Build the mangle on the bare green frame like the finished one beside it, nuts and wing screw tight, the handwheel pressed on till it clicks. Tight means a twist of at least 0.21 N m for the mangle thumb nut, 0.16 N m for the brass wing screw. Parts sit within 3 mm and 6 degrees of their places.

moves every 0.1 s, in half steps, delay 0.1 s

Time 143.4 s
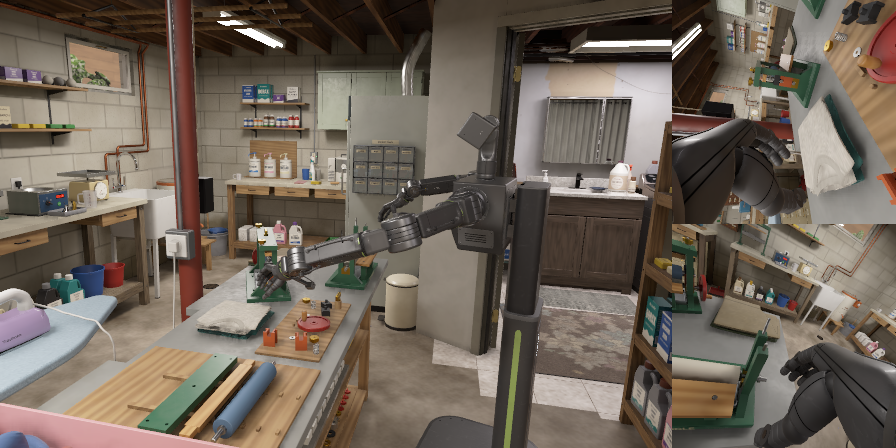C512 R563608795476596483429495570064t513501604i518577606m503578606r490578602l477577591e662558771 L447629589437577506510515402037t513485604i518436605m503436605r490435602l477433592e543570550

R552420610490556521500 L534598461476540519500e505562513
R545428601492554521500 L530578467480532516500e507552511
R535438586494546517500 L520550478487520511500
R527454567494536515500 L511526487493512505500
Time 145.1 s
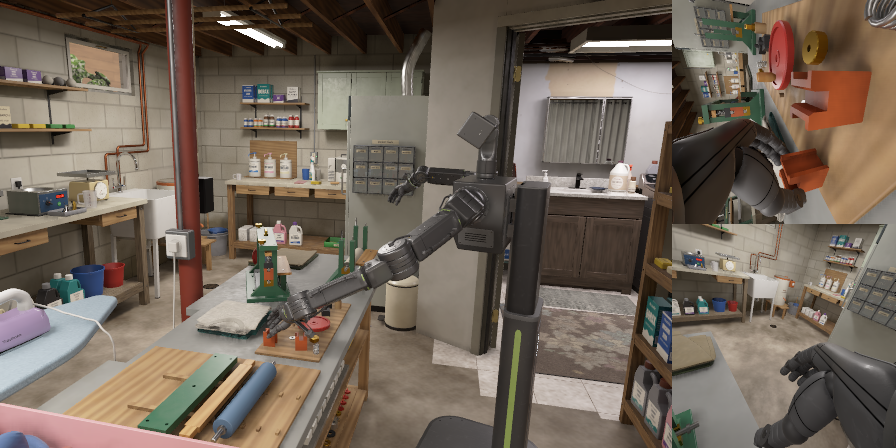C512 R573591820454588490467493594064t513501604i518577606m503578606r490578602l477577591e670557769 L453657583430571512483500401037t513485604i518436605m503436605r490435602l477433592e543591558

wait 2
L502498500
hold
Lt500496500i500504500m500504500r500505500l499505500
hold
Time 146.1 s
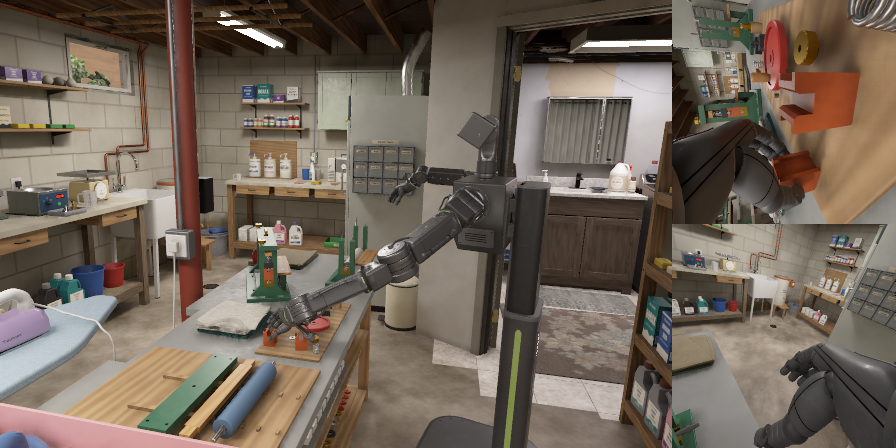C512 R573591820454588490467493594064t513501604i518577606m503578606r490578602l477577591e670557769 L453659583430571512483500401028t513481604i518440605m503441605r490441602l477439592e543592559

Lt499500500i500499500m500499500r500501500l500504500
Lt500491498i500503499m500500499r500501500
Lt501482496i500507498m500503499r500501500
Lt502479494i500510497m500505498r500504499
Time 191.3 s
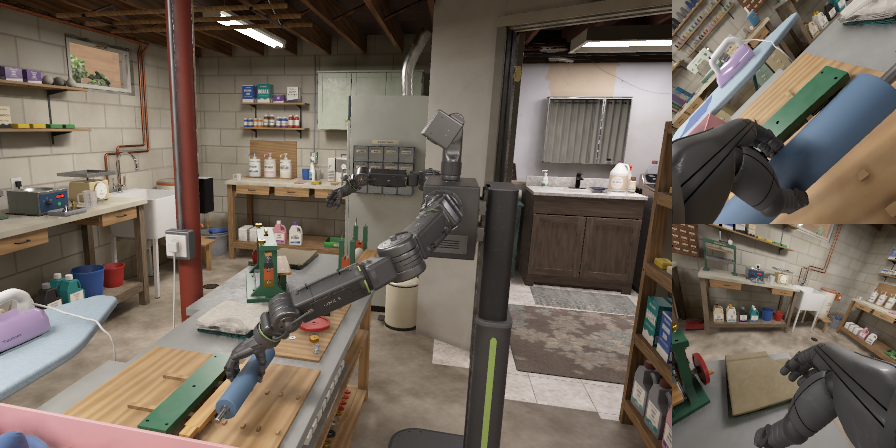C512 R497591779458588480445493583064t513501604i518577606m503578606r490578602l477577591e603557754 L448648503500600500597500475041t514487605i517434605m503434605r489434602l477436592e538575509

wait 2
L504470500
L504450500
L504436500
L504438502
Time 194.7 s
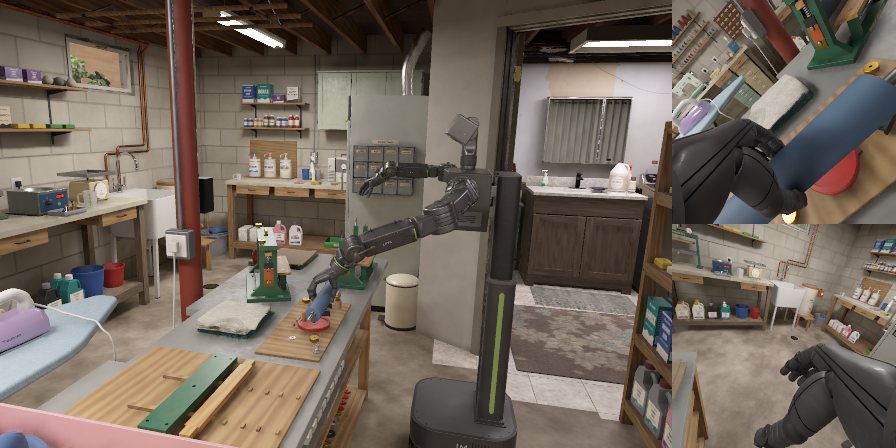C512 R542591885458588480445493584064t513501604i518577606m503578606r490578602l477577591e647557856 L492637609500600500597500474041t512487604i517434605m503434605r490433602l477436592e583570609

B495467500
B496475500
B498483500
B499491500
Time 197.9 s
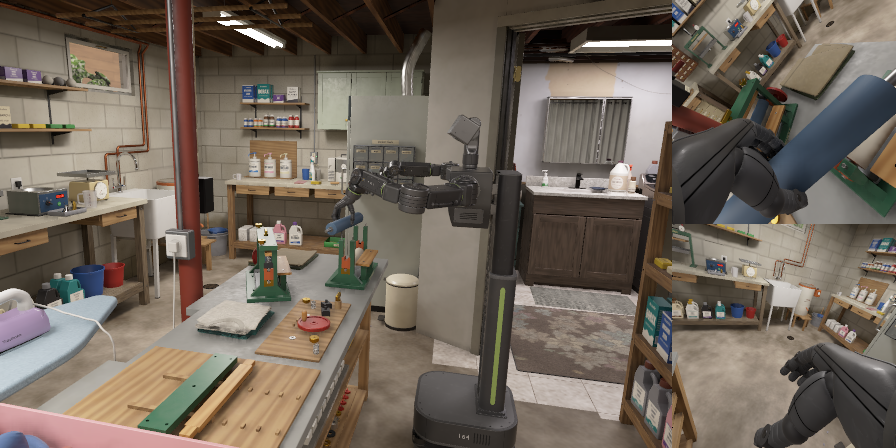C512 R548591899458588480446493584064t513501604i518577606m503578606r490578602l477577591e654557872 L512596718511599493587487452041t513488605i518434605m503434605r490433602l477436592e566560643

L555480645499496510500e450416593
L555488645501494512500e452420609
L555504645500490514500e454428624
L551520638502486514500e459444632
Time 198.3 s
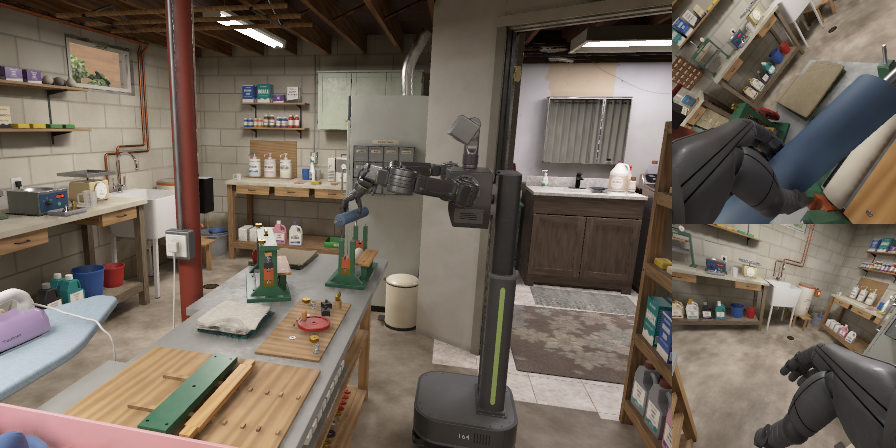C512 R548591899458588480446493584064t513501604i518577606m503578606r490578602l477577591e654557872 L520594742506600493589492454041t513488605i518434606m503434605r490433602l477436592e558547657

L535546619505480513500e468460631
L518568592507476509500e473490616
L498574556508478505500e479514580
L487568525508482503500e483532544
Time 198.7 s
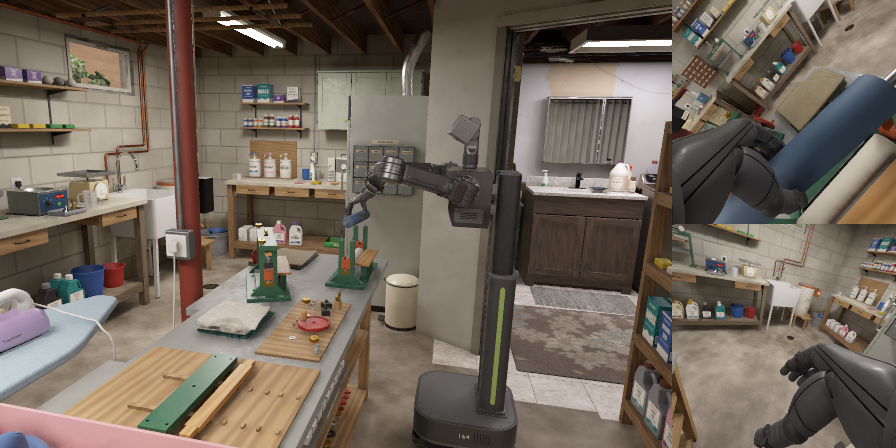C512 R548591899458588480446493584064t513501604i518577606m503578606r490578602l477577591e654557872 L525602761500600495593498464041t513488605i518434606m503434605r490433602l477436592e552540678

L485546504506488501500e490526521
hold
hold
hold
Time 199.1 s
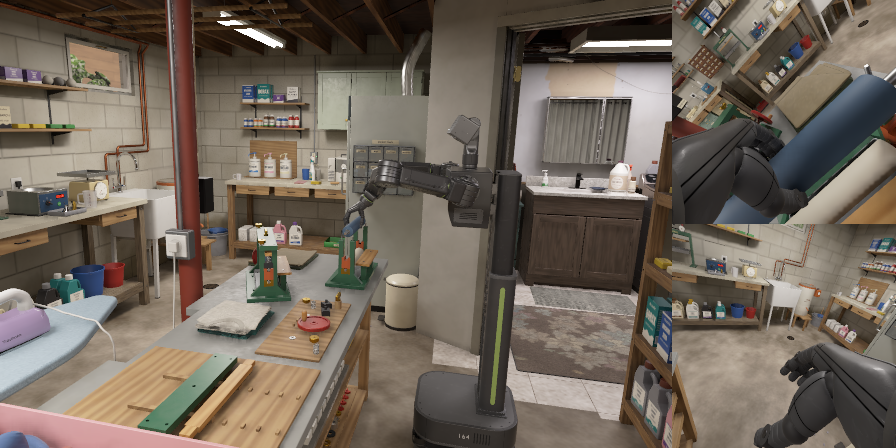C512 R548591899458588480446493584064t513501604i518577606m503578606r490578602l477577591e654557872 L523610763500600498595500470041t513488605i518434606m503434605r490433602l477436592e550544683

hold
hold
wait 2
L501494494
L501494492
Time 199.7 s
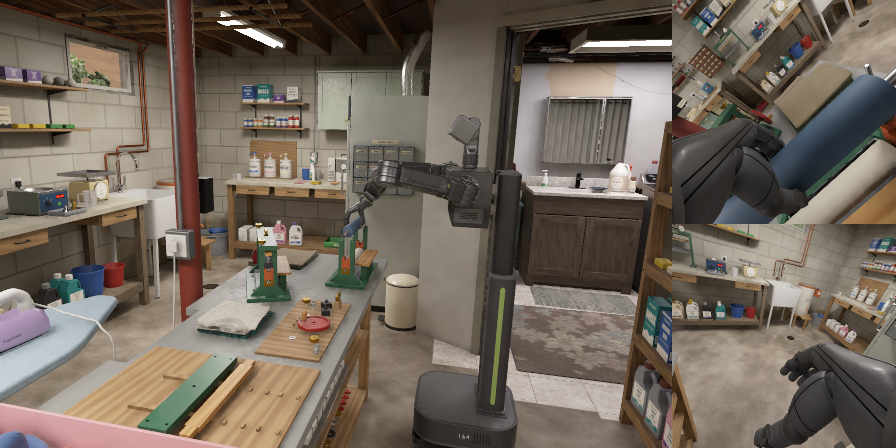C512 R548591899458588480446493584064t513501604i518577606m503578606r490578602l477577591e654557872 L523610763500600498596500470041t513488605i518434606m503434605r490434602l477436592e550544683

hold
hold
hold
hold
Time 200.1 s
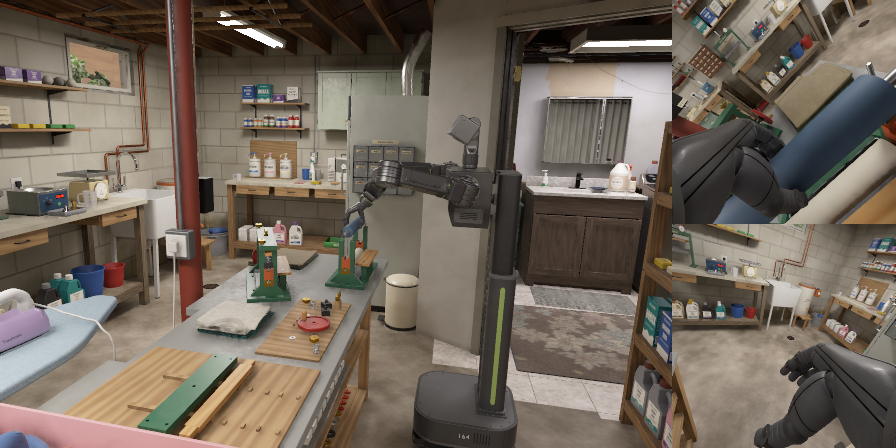C512 R548591899458588480446493584064t513501604i518577606m503578606r490578602l477577591e654557872 L523610763500600498596500470041t513488605i518434606m503434605r490434602l477436592e550544683

L502504496502498502500
L505516494502496502500
L505530494
L504540496500496500500
L502558496
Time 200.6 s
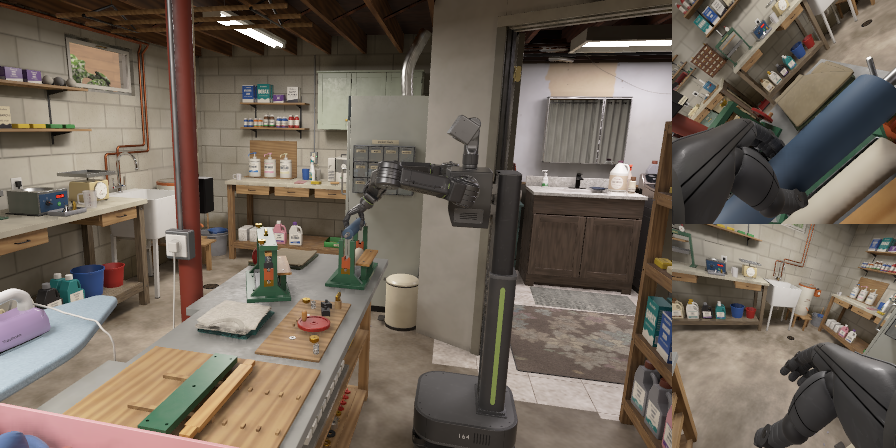C512 R548591899458588480446493584064t513501604i518577606m503578606r490578602l477577591e654557872 L523613762499600498596501472041t513488605i518434606m503434605r490433602l477436592e550546683

L502574496e492540517
L502578496e492544517
L504572498e492544515
Re496498500 L504556496e495534513
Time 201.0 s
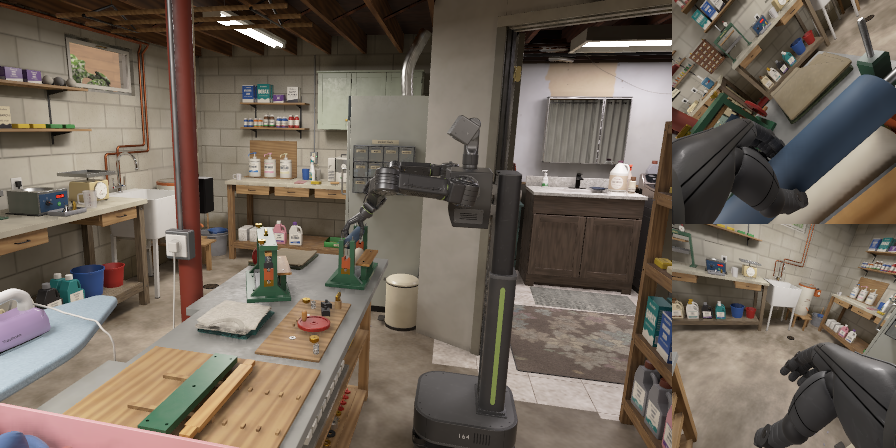C512 R548591899458588480446493584064t513501604i518577606m503578606r490578602l477577591e654557872 L523622762499600498596500473041t513488605i518434606m503434605r490434602l477436592e548552685

L504538496
L504526496
L502518498
L502516498
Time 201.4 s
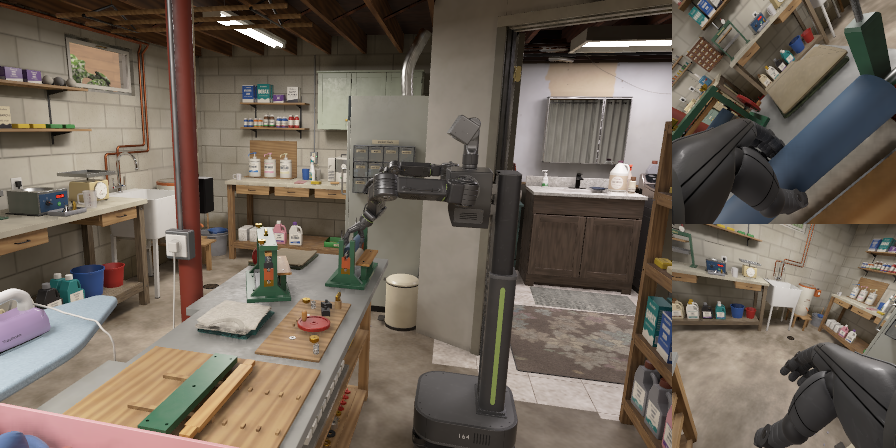C512 R548591899458588480446493584064t513501604i518577606m503578606r490578602l477577591e654557872 L523632762499600498596500473041t513488605i518434606m503434605r490434602l477436592e548557687

L502514498
L500514496
L500512496
hold
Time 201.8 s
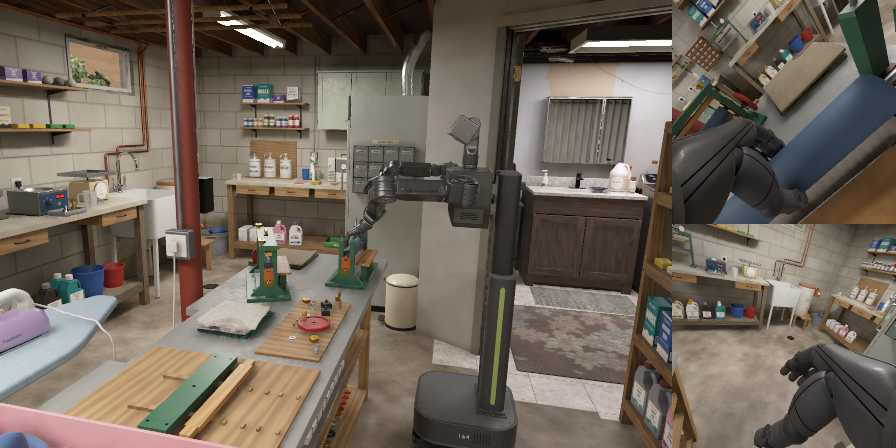C512 R548591899458588480446493584064t513501604i518577606m503578606r490578602l477577591e654557872 L523636762499600498596500473041t513488605i518434606m503434605r490434602l477436592e548559687

hold
hold
hold
L502502498t500471492i500517497m500508498r500504499l501502500
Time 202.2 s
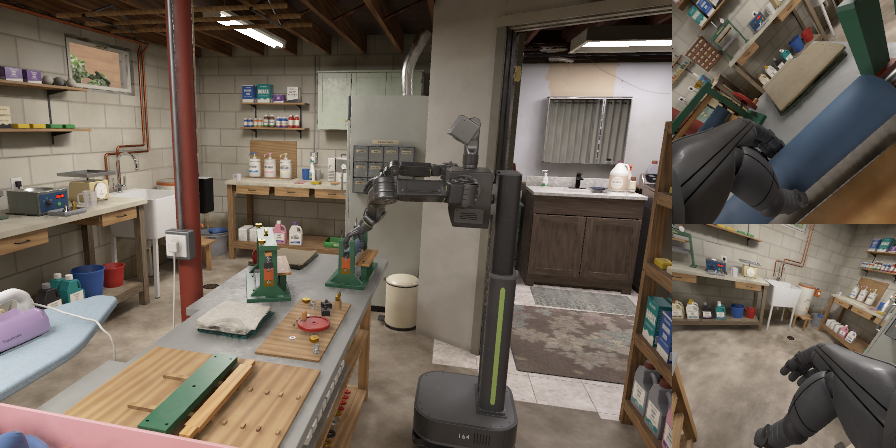C512 R548591899458588480446493584064t513501604i518577606m503578606r490578602l477577591e654557872 L523637762499600498596500473041t513488605i518434606m503434605r490434602l478436592e548560687

Lt500490499i500506500m500503500r500501500l500501500
Lt500501500i500499500m500499500r500499500l500499500
Lt500501500i500499500r500498500l500498500
Lt500501500i500498500m500498500r500498500l500497500
Lt500501500i500498500m500497500r500497500l500497500
Lt500505500i500494500m500494500r500494500l500493500
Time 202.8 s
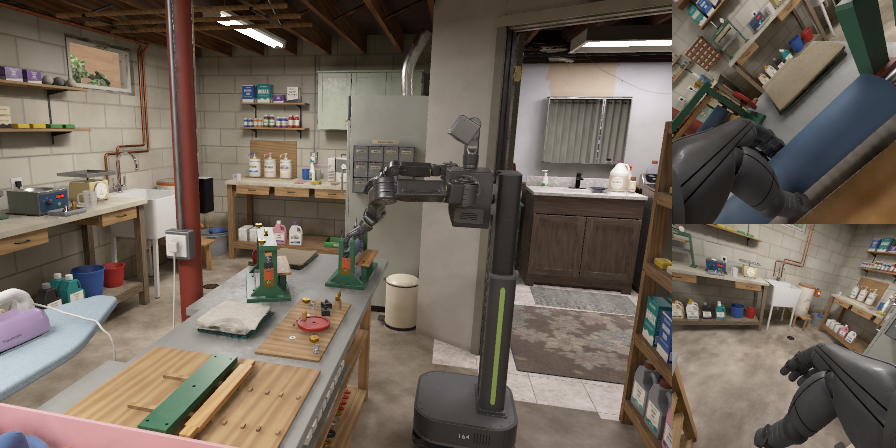C512 R548591899458588480446493584064t513501604i518577606m503578606r490578602l477577591e654557872 L523637762499600498596500473046t513491605i518432606m503432605r489432602l478434592e548560687

Lt500507500i500492500m500492500r500492500l500491500
Lt500505500i500495500m500495500r500496500
Lt500501500i500499500m501499500l500498500
Lr500501500l499500500
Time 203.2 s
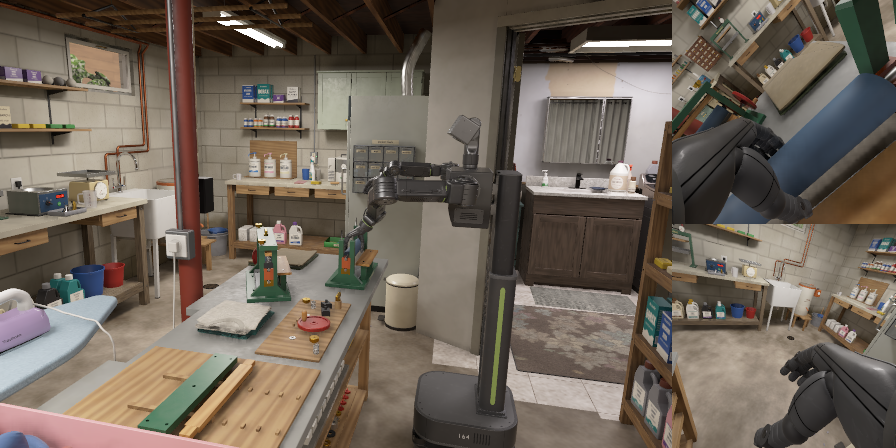C512 R548591899458588480446493584064t513501604i518577606m503578606r490578602l477577591e654557872 L523637762499600498596500473059t513496605i518425606m503425605r489425602l477424591e548560687

hold
Lm500501500
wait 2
L502484498
L502468498
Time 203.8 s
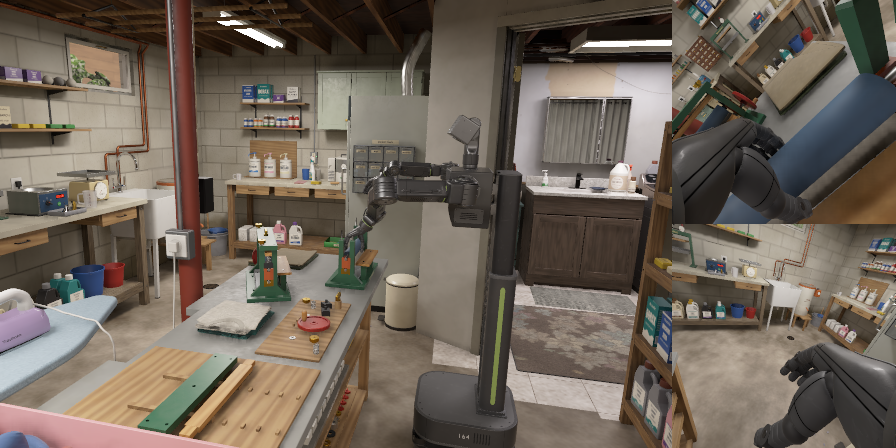C512 R548591899458588480446493584064t513501604i518577606m503578606r490578602l477577591e654557872 L523637762499600498596500473057t513496605i518426606m504426605r489425602l477426592e548560687

L502448498e502464496
L500438496
L500450496
hold
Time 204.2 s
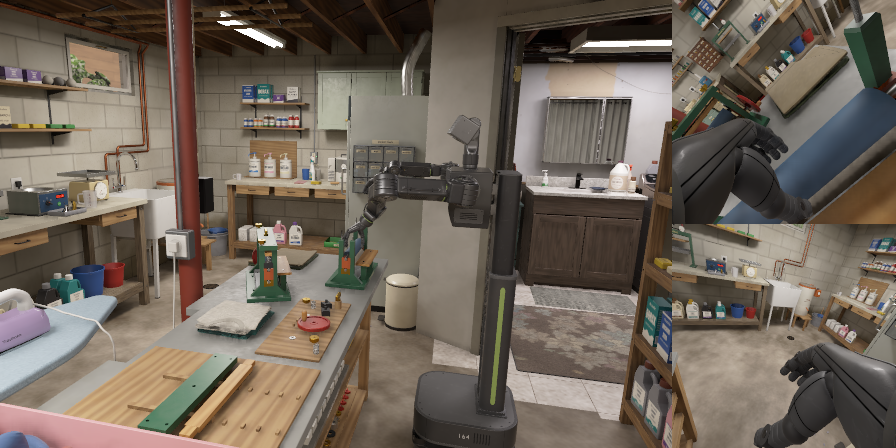C512 R548591899458588480446493584064t513501604i518577606m503578606r490578602l477577591e654557872 L523631762499600498596500473057t513496605i518426606m504426605r489425602l477426592e548556686

L502488498
hold
hold
hold
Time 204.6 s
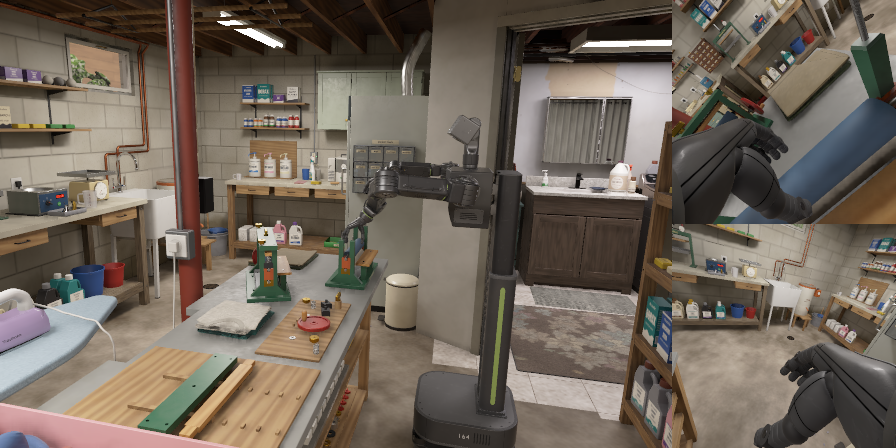C512 R548591899458588480446493584064t513501604i518577606m503578606r490578602l477577591e654557872 L523627762499600498596500473057t513496605i518426606m504426605r489425602l477426592e548553686

hold
hold
L502500498
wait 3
L477482485498496500500t500495500i500503500m500505500r500505500l500503500
L451462469494490497500t500490500i500509500r500510500l500503500
L421444449490484497500i500509500m500505500r500505500l500502499
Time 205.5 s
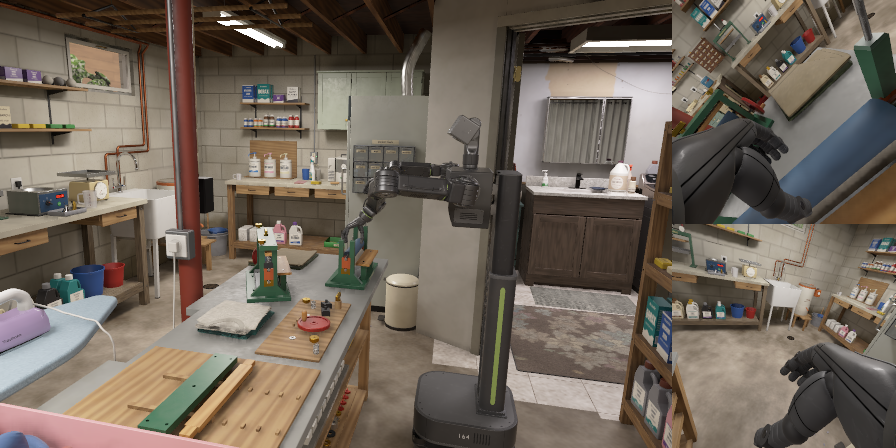C512 R548591899458588480446493584064t513501604i518577606m503578606r490578602l477577591e654557872 L521626761499600497597500474053t513493605i518428606m504429605r489428602l477429593e548553686

L403434431489478495500t499496500i500503500m500505500r500505500l499499499
L393434414487476495500t499501500i500501500m500502500l499498498e509468477
L392442400485472494500t500492499i500506499m500503500l499502498e508472479
L398456384482470496500t500499500i500502500l499496498e509480477
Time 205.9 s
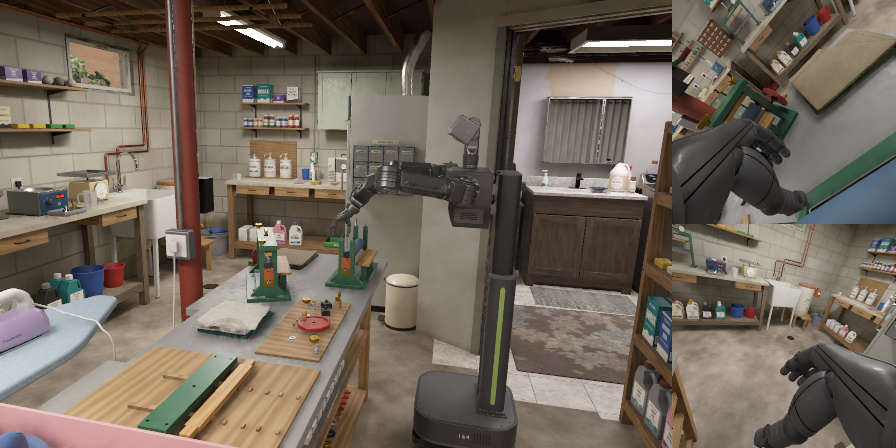C512 R548591899458588480446493584064t513501604i518577606m503578606r490578602l477577591e654557872 L506617750503600491599496486041t512487605i518434606m504433605r489435602l478431593e549549682

L407472373482470496500t501491499i500506499m500504500l499500499e507492475
L423492361482470496500t500502500i500498500m500501500l500502500e505502470
L438510352480470498500e506510466
L454530348480470500500i500497500e506520460
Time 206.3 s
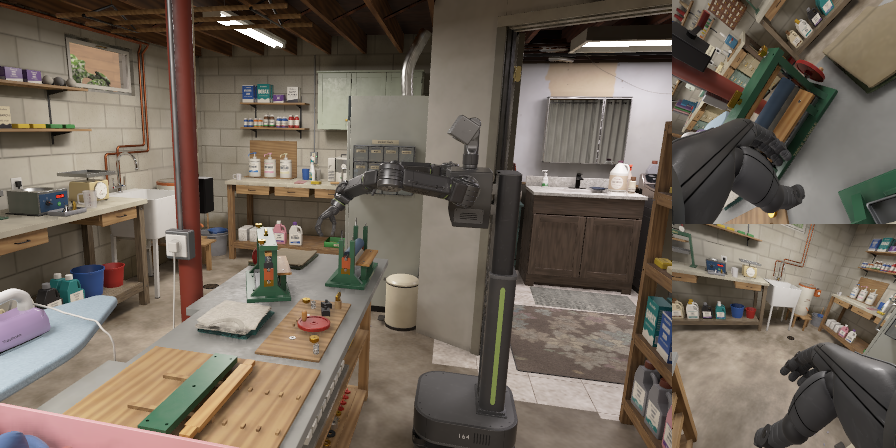C512 R548591899458588480446493584064t513501604i518577606m503578606r490578602l477577591e654557872 L491613730508598482600492503033t513482604i518438605m504436605r489435602l477433592e551546677

L470546348480470500500e509524457
L484558349482472500500e509526457
L496568351484474500500
L506576354484476502500
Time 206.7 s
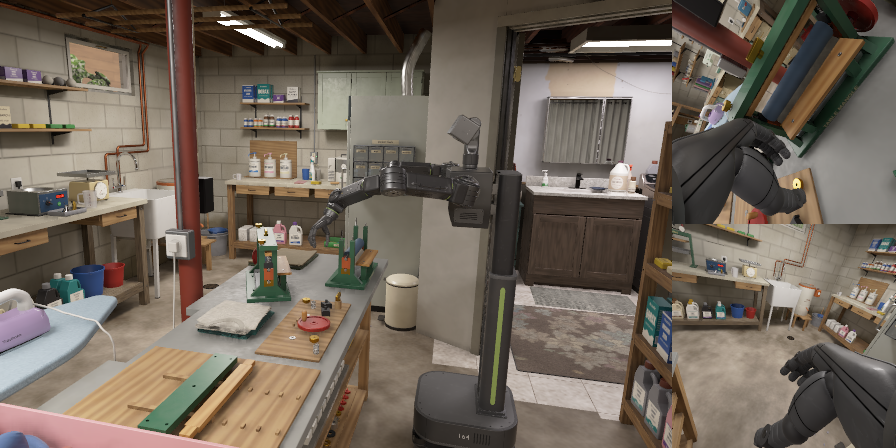C512 R548591899458588480446493584064t513501604i518577606m503578606r490578602l477577591e654557872 L486620706512596474598493520037t513485604i518436605m504436605r489435602l477434592e552549670

L513580359484478502500
L519586361484478502500
L525588366486478502500
L528588372486480500500
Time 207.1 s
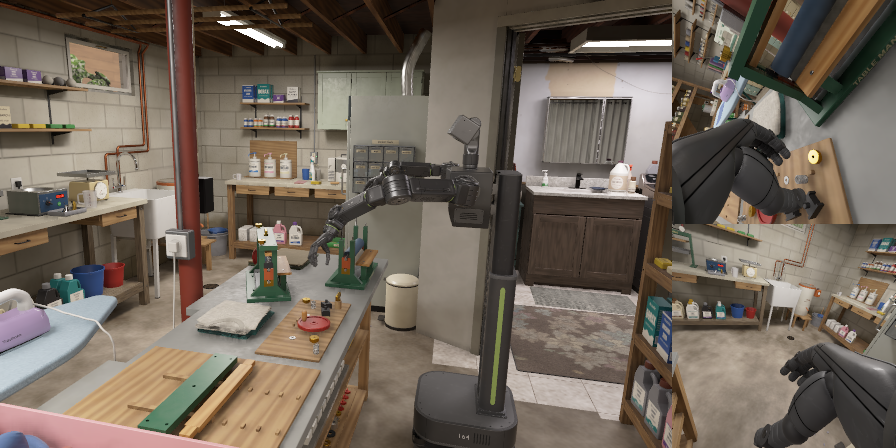C512 R548591899458588480446493584064t513501604i518577606m503578606r490578602l477577591e654557872 L487633683515593468594496533037t513485604i518436605m504436605r489435602l477434592e555555661

L529582382488482501500
L527570402490486501500
L523554422492490501500e515538477
L515534451494494501500e510532485
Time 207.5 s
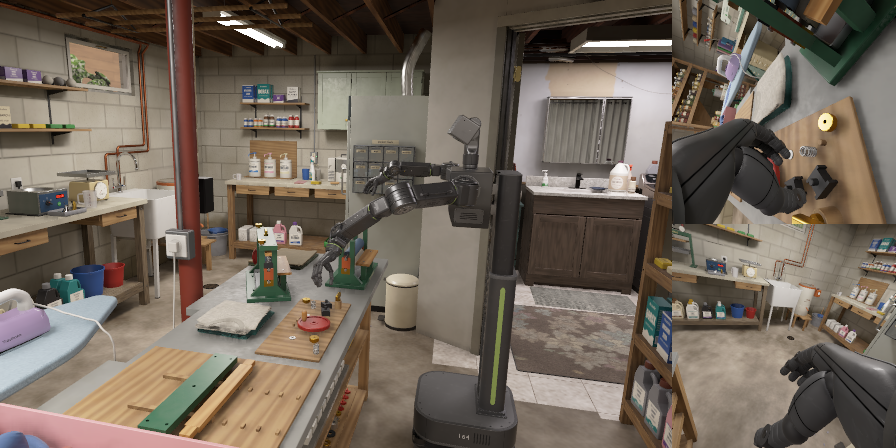C512 R548591899458588480446493584064t513501604i518577606m503578606r490578602l477577591e654557872 L491646665518591463591498542037t513485604i518436605m504436605r489435602l477434592e558562655

Le507522491
L505506490
hold
hold
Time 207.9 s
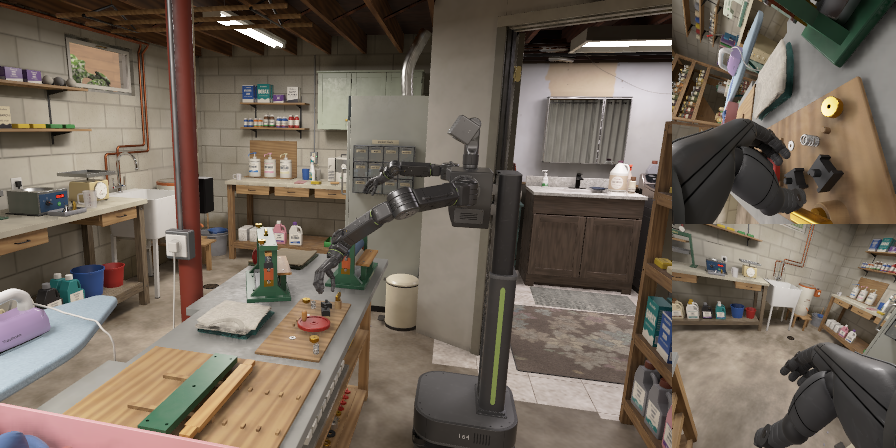C512 R548591899458588480446493584064t513501604i518577606m503578606r490578602l477577591e654557872 L493649660519590462590500544037t513485604i518436605m504436605r489435602l477434592e559566653

hold
L502518502
L504538504
L504552504
L504556502
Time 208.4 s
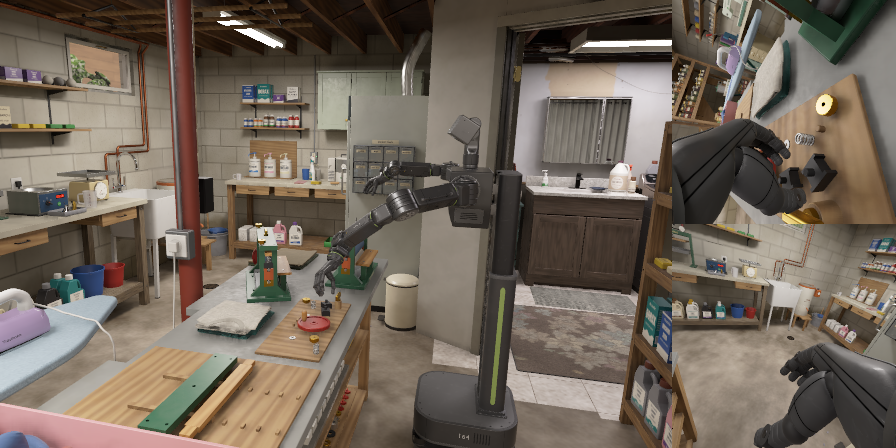C512 R548591899458588480446493584064t513501604i518577606m503578606r490578602l477577591e654557872 L493653660519590462590500544037t513485604i518436605m504436605r489435602l477434592e559568654

L504550500e496536518
L504540500e498530514
L502524500e499520510
Le499510506
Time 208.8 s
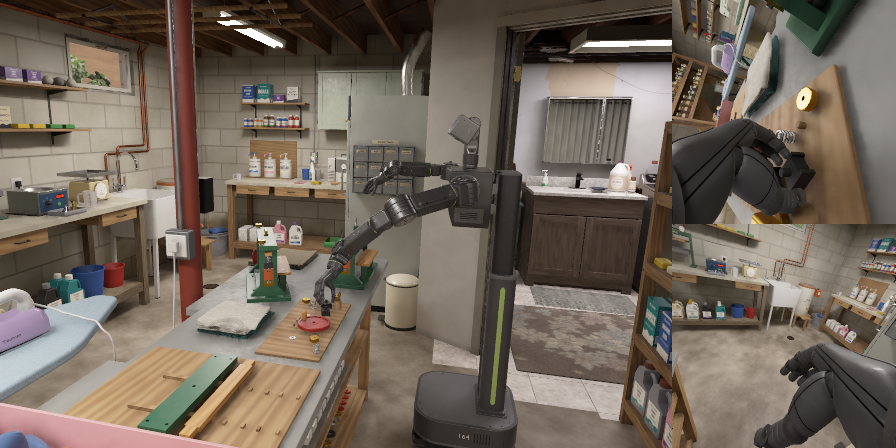C512 R548591899458588480446493584064t513501604i518577606m503578606r490578602l477577591e654557872 L493661661519590462590500544037t513485604i518436605m504436605r489435602l477434592e558573656

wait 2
L502500498
hold
Lt500495500i500505500m500505500r500505500l500505500
hold
Li500505500m500505500r500505500
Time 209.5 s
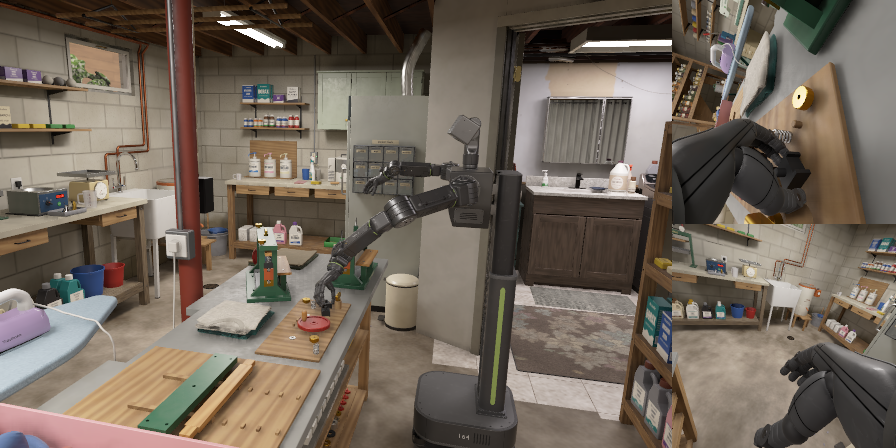C512 R548591899458588480446493584064t513501604i518577606m503578606r490578602l477577591e654557872 L493662661519590462590500544035t513484604i518437605m504437605r489436602l477435592e558574657

Lt500496500i500505500m500505500r500505500l500505500
Lt500501500i500505500m500505500r500505500
Lt500498500i500501500m500501500r500505500l500505500
Lt501490498i500503499m500501499
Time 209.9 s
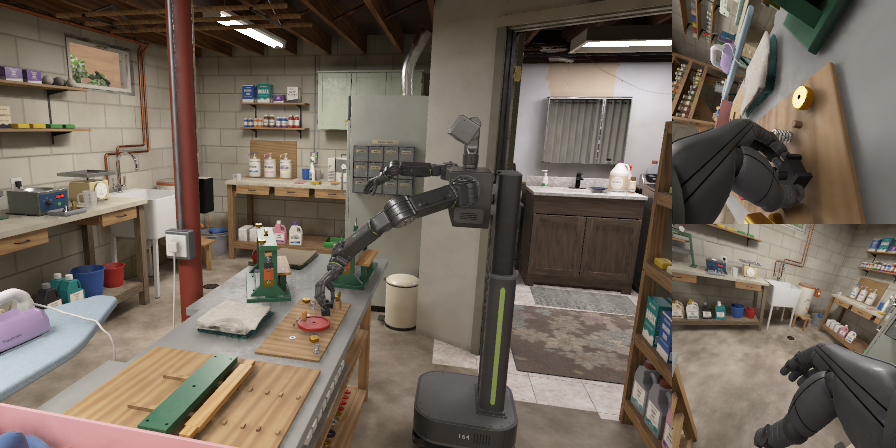C512 R548591899458588480446493584064t513501604i518577606m503578606r490578602l477577591e654557872 L493662661519590462590500544027t513482605i518442606m504442606r489443602l477441592e558574657

Lt502482495i500505498m500502498
L502494498t501481495i500508498m500504498
L502484500i499510497m500506498r500503499l500502500
L500470500i499511497m500507498r500504499
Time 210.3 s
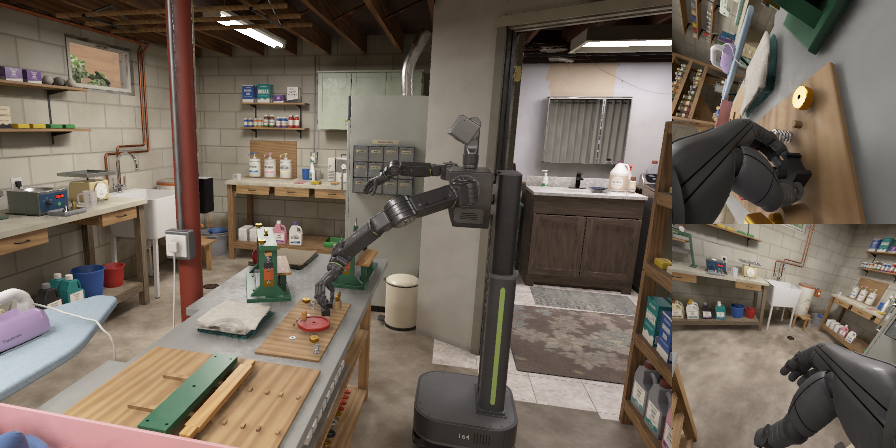C512 R548591899458588480446493584064t513501604i518577606m503578606r490578602l477577591e654557872 L493662661519590462590500544025t513478604i518441605m504441605r489445603l477444592e558574657

L500456498
L502446498
L502440498
L502448498
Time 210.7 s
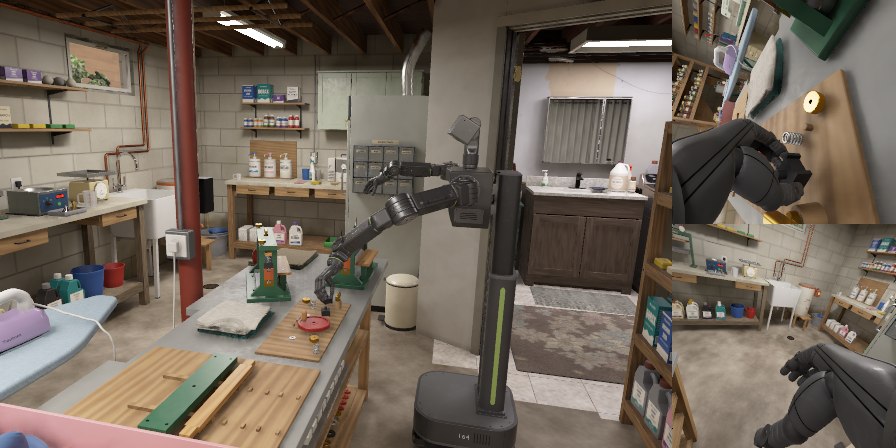C512 R548591899458588480446493584064t513501604i518577606m503578606r490578602l477577591e654557872 L493656661519591462590500544024t513479604i517442605m503442605r489446602l477446592e559571654

L502466500
hold
L502494500
hold
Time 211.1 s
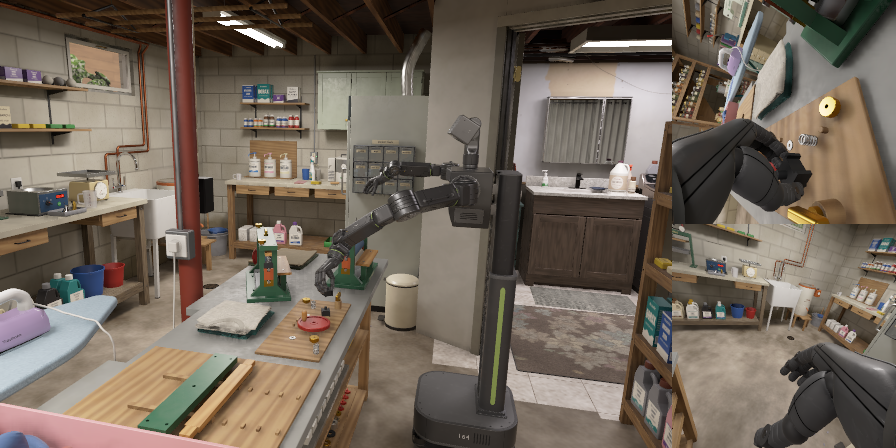C512 R548591899458588480446493584064t513501604i518577606m503578606r490578602l477577591e654557872 L493650661519591462590500544024t513479604i517442605m503442605r489446602l477446592e560568652

hold
L498478520507508491500
L493454542514518481500
L491428567521530470500t499483495
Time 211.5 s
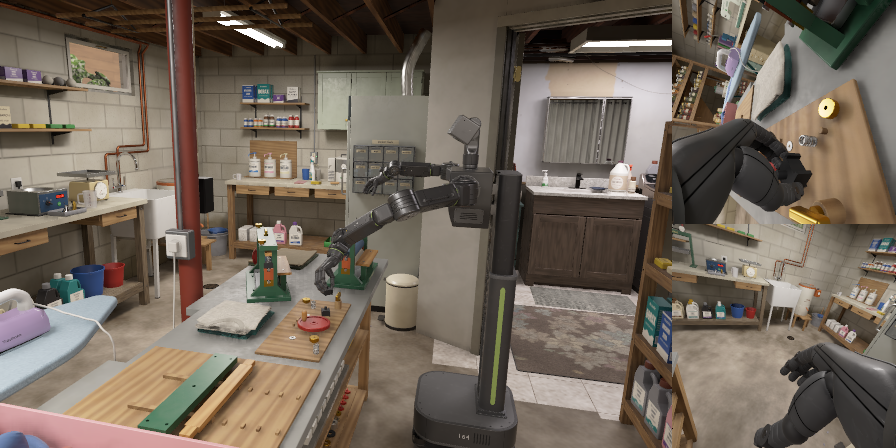C512 R548591899458588480446493584064t513501604i518577606m503578606r490578602l477577591e654557872 L493649661519591462590499543024t513479604i517442605m503442605r489446602l477446592e560568652

L491412584524540464500e489456511
L494402594526548461500e488454519
L498398596528552463500e488454521
L502398597528556465500
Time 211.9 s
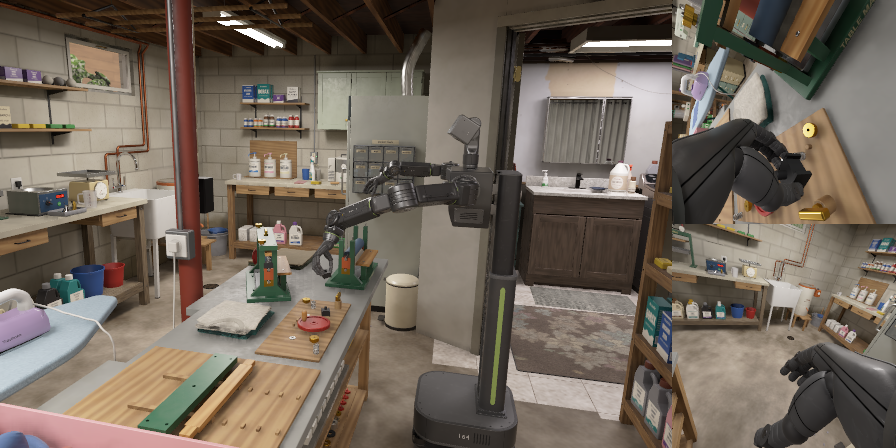C512 R548591899458588480446493584064t513501604i518577606m503578606r490578602l477577591e654557872 L492634676531590469595475520024t513479604i517442605m503442605r489446602l477446592e559561653

L506400595530558469500
L510402594529562473500e489466523
L517408588529564477500e492464521
L521414585528564483500e494466517
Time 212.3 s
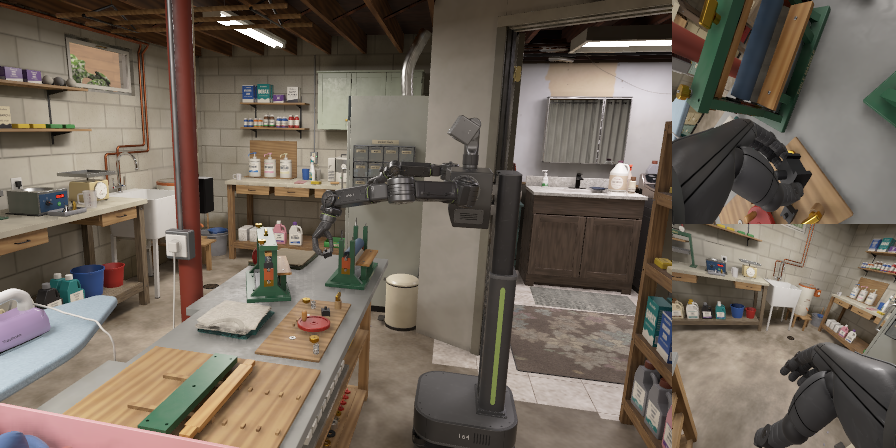C512 R548591899458588480446493584064t513501604i518577606m503578606r490578602l477577591e654557872 L492620690536589471591459489024t513479604i517442605m503442605r489446602l477446592e558555656

L526420579527566489500e497466514
L528426575527566493500e501466510
L531432570526568497500
L533438564524568503500
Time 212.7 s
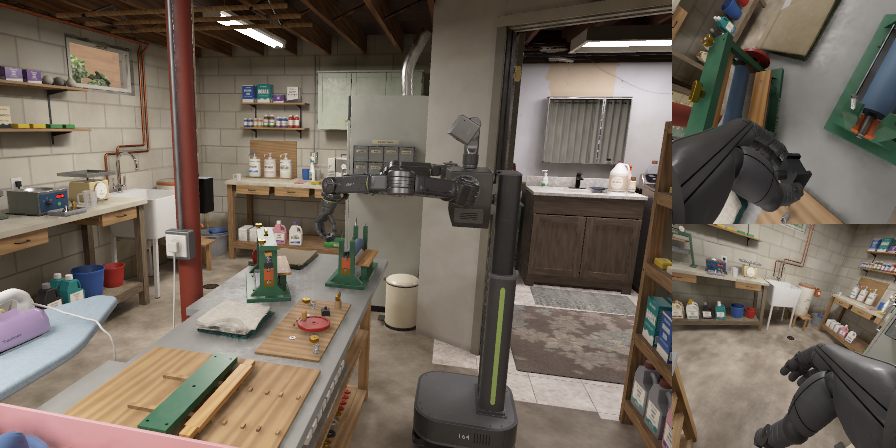C512 R548591899458588480446493584064t513501604i518577606m503578606r490578602l477577591e654557872 L496607703533590472576457451024t513479604i517442605m503442605r489446602l477446592e557549657

L538446558523568507500
L539456552523566511500
L541464547523566515500t498484495m500505499r501504499
L542474541522564518500
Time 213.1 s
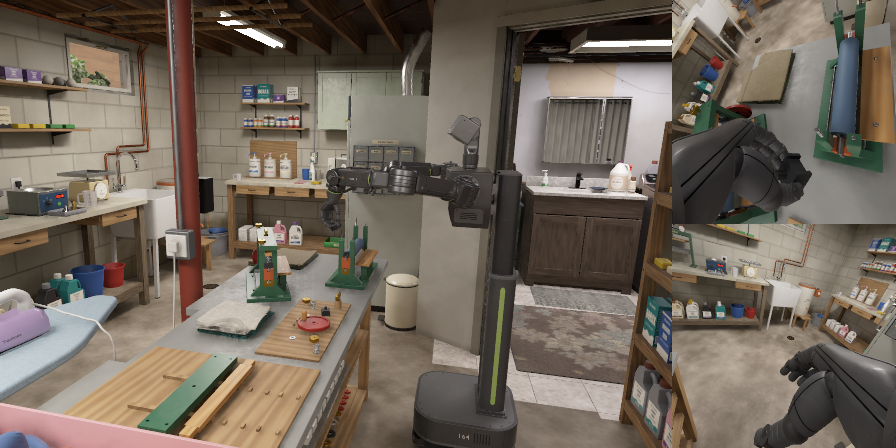C512 R548591899458588480446493584064t513501604i518577606m503578606r490578602l477577591e654557872 L501598714518595474549469419024t513479604i517442605m503442605r489446602l477446592e558548656

L542480535522564522500e513510475
L541490531519562526500e515518471
L542498525519562530500
L540508520519560532500
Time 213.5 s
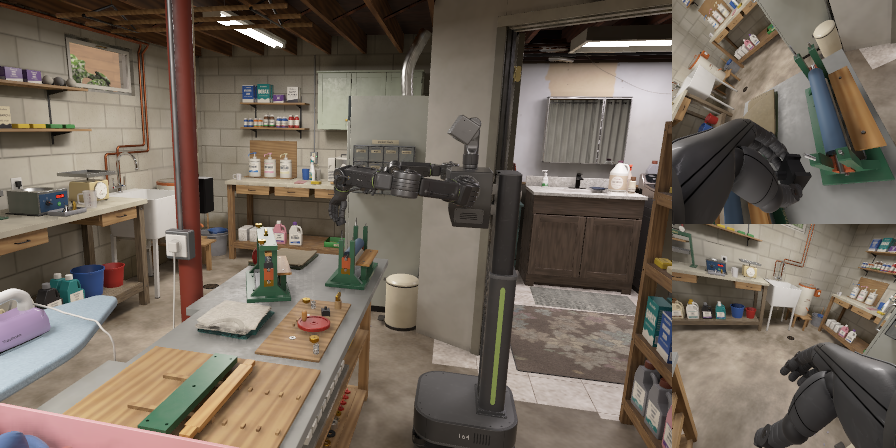C512 R548591899458588480446493584064t513501604i518577606m503578606r490578602l477577591e654557872 L507595721497598482520483403024t511479604i517442605m503442605r490446603l477446592e561550652

L539514514518560536500
L535522510516554536500
L532526505514550536500t501483495i500509498r500505498
L526528503511540531500
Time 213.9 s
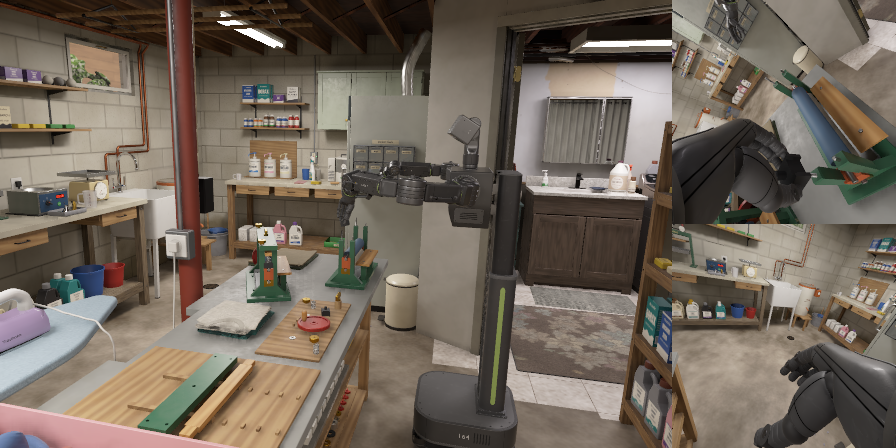C512 R548591899458588480446493584064t513501604i518577606m503578606r490578602l477577591e654557872 L512597724474596496489494401024t511479604i517442605m503442605r490446603l477446592e565555646

L520524500507532525500
L514516500504520517500
hold
hold
